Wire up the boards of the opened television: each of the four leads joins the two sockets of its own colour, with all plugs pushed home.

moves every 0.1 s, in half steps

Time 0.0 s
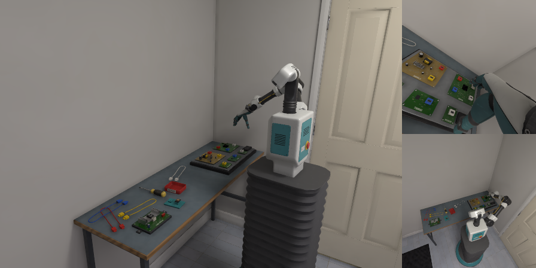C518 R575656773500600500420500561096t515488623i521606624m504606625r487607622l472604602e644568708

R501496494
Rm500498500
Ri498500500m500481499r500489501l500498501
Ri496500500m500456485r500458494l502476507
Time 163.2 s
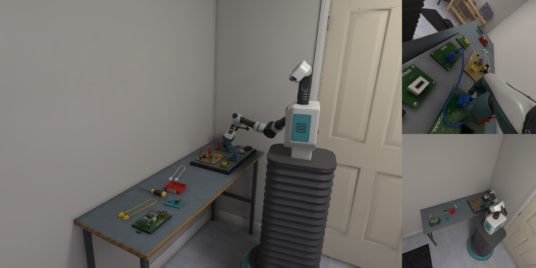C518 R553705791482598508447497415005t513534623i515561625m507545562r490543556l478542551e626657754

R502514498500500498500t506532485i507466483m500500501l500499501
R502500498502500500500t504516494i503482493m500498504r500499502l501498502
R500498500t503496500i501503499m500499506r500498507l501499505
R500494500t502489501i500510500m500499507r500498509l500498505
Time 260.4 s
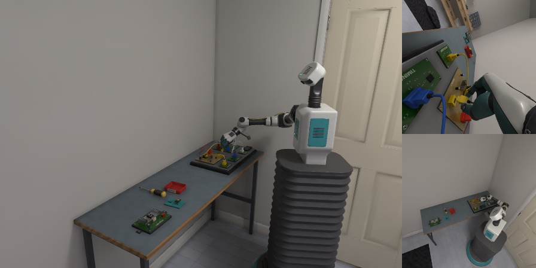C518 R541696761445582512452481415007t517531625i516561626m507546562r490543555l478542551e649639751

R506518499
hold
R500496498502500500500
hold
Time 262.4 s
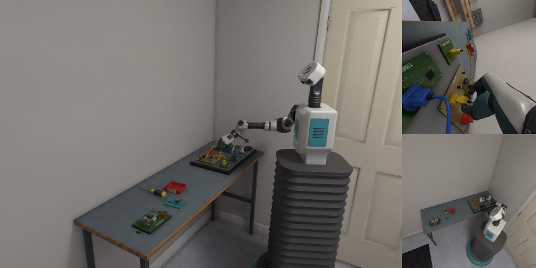C518 R536700760443581516450483415007t516531625i516561626m507546562r490543555l478542551e646647746

R490504500
R497502503
R503500505
R506502507502500500500t502516495i502483494
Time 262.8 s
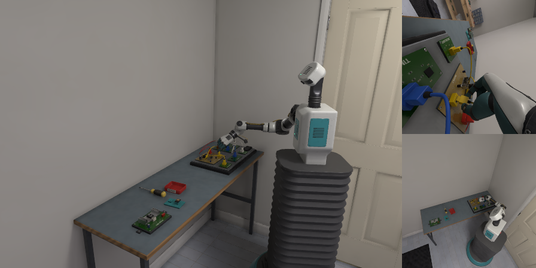C518 R534701761443581516450482415007t516531624i516561626m507546562r490543555l478542551e644649745

R507502503511500502500t502519494i503481493
R505504495518502506500t501516495i502483494
R506504488523502509500t501519494i503480492
R506504488523502509500t501521493i504477491
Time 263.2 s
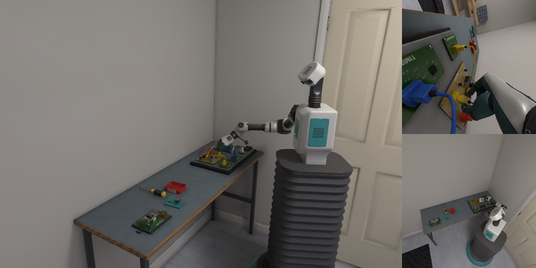C518 R535701761440577525450489414007t517532624i515561626m507546562r490543555l478542551e648649746

R506504490515500505500t502524491i505475489
R503502493506500499500t502527489i504472487
R502502498495500487500t502529488i502469485
R498498498486502476500t504529488i506470486
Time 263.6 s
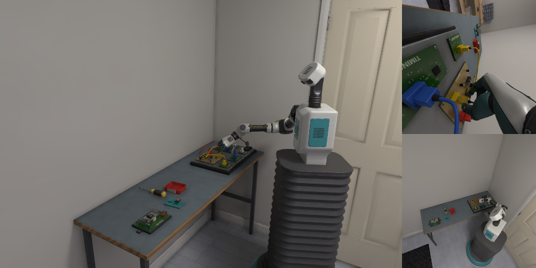C518 R536701760441575529450494414006t516532624i515561626m507546563r490543555l478542551e649649745

R498498498483504471500
R500498498481504470500
R500500498480502468500
R500500498480500468500
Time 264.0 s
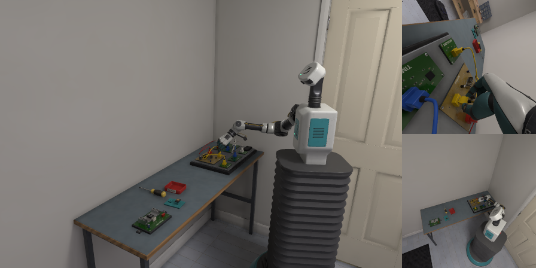C518 R535701760458588520447493415006t515532624i515561626m507546563r490543555l478542551e640652743

R498500498480500468500
R498500498480500468500
R498500500480498468500t503531487
R498500500483498471500
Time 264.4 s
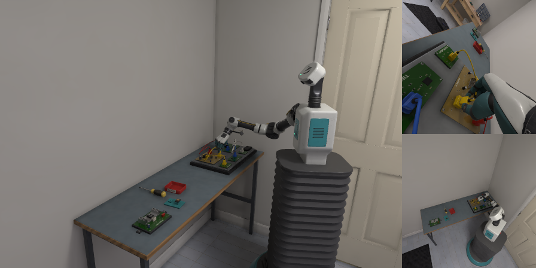C518 R535701760478597507446493416006t515532624i515561626m507546563r490543555l478542551e625654738

R499500496487498480500
hold
R505500497
hold
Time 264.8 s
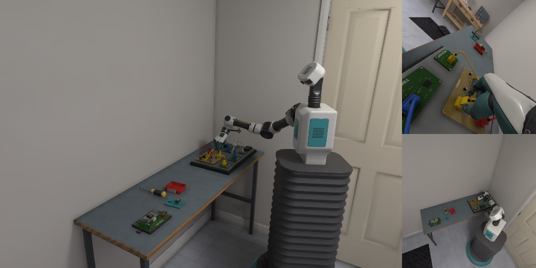C518 R535701760486599501446493416006t514532624i515561626m507546563r490543556l478542551e617653736

hold
R505504495504500501500t506537482i508463480
R505508495507500505500t506538481i508462479
R507510494t506539481
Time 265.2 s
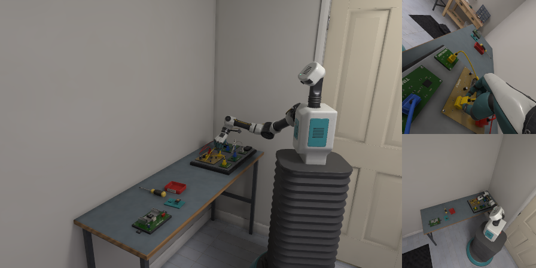C518 R535701760484599504446495416006t514533624i515561626m507546563r490543556l478542551e619653736

R507516496
R506532499
R506548499
R506546499
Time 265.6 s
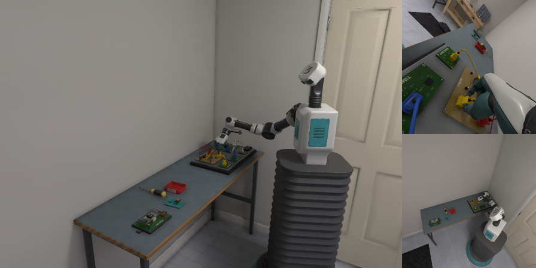C518 R535703760483598505447495416005t513533624i515561626m507546563r490543556l478542551e619654735

R503534497
hold
hold
R503514497500500498500t507534484i507465482m500499501r500499501
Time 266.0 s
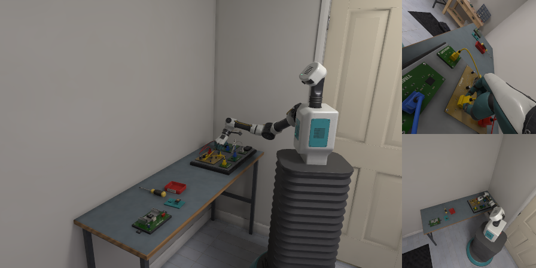C518 R535705760482598505447494416005t512533624i515561626m507546562r490543556l478542551e619654735

R503498497500500500500t504517493i503482492m500498504r500498503l500499501
R502496498t503497500i500503499m500498509r500499505l500499504
R502492498t502489501i499511500m500499507r500498506l501498505
R503470497t502488501i500511500m500500506r500499504l500499504
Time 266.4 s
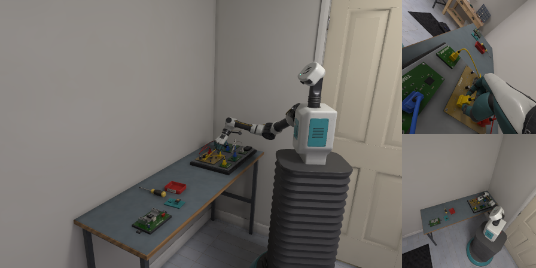C518 R535704760482598504447494416014t515527624i515568625m507543569r490541561l479540555e621654736

R503444495t501490500i500509500m499500504r500500502
R503416495t500496500i500503500m499500505r500500502l500500502
R505404493t500500499i500499500m500500503r500500502
R512398489t500501500i500499500r500500502
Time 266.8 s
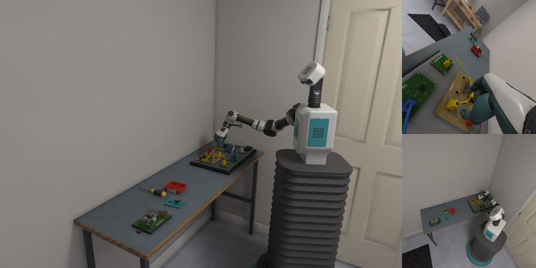C518 R536688759482598505446494416022t515521624i515573625m506543574r490541564l478540558e624650740

R518402480r500500502l500500502
R528408469
R536414461r500499501
R544424451500500502500l501499501
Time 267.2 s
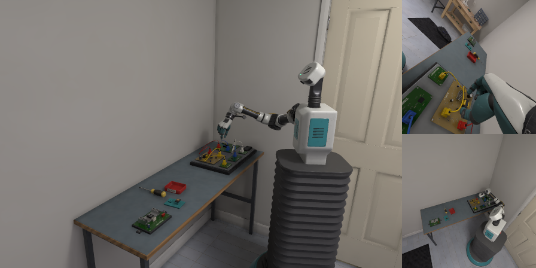C518 R542670753482598505446495416021t515522624i515572625m506543574r490540566l478540559e633641748

R547436446
R539458454
R524474470
R514484480
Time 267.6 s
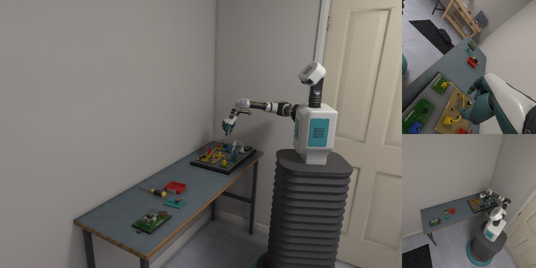C518 R548663746481598506447495416021t515522624i515572625m506543574r490540566l479539560e646620756

R513486485498500498500
R515486484e503372503
R509488486e493372497
Re490422494
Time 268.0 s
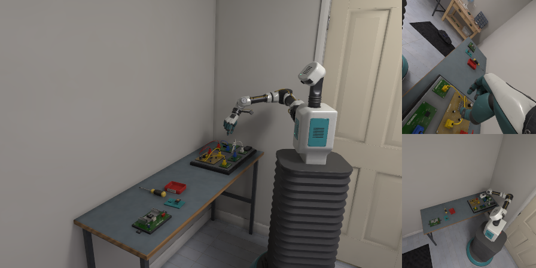C518 R551660743482598505446495416021t515522624i515572625m506543574r490540566l479539560e647597757

hold
hold
hold
hold
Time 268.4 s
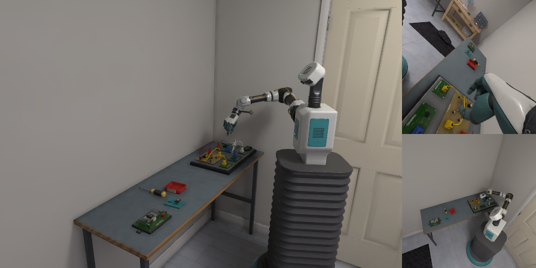C518 R550660743482598505446494416021t515522624i515572625m506543574r490540566l479539560e646594756

hold
hold
hold
hold
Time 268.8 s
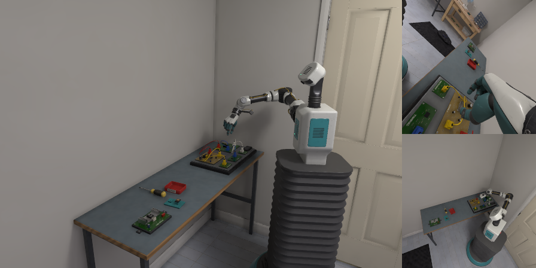C518 R550660743482598505446494416021t515522624i515572625m506543574r490540566l479539560e647594756

hold
hold
hold
hold
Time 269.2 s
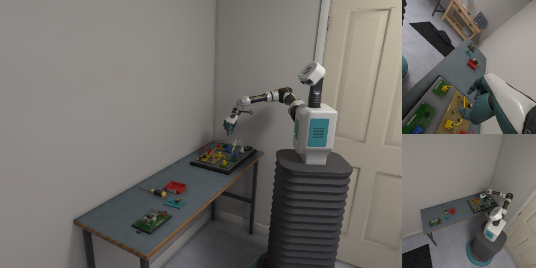C518 R550660743482598505446494416021t515522624i515572625m506543574r490540566l479539560e647594756

done
